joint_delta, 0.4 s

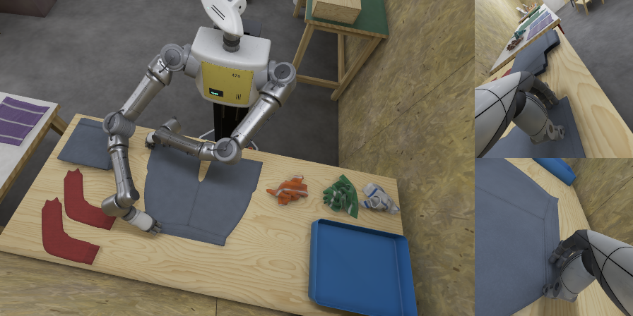R joints 48 41 -46 73 87 -60 -46, 721 -231 18, 0 0 -100, 34 94 0, 41, tips 14 21 134, 25 79 135, 6 79 135, -11 80 131. L joints 75 -9 -88 79 -130 46 -145, 305 -343 20, 0 0 -100, -17 99 0, 41, tips 14 -22 134, 25 -80 135, 6 -79 135, -11 -80 131. Torso joints 756. Base. Camera 823 118 1150, -43 -1 -90, -18 98 8

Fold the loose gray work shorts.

R499499500498500501497501t500500500i501501500m500501500r500500500 L498500498498499498500499t500500500m500500500r500500500 B500500500
